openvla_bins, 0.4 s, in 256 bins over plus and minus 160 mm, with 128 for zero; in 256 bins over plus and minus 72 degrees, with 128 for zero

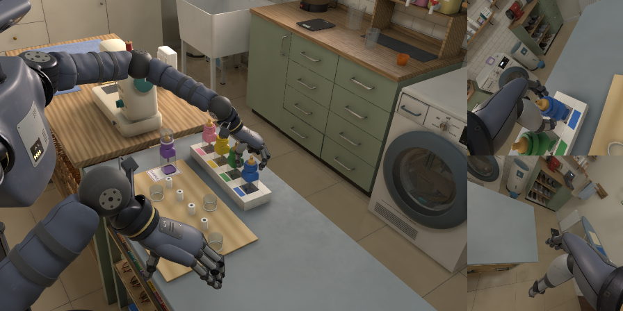R -89 202 768, -4 82 57, 100 0 7, 96, tips 15 -12 123, 21 106 124, 4 106 125, -13 107 122, -28 104 102. L 54 30 1442, -4 82 57, -100 -5 0, 53, tips 15 -13 124, 23 -81 125, 7 -81 125, -10 -40 64, -22 -40 58. Base. Camera 987, 4 -82 -57

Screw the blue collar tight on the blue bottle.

128 128 128 128 128 128 255 128 128 128 128 128 128 128 128 128 128 128 128 128 128 128 129 128 128 131 65 84 140 128 128 128 128 128 128 128 128 128 128 128 129 128 128 128 128 128 128
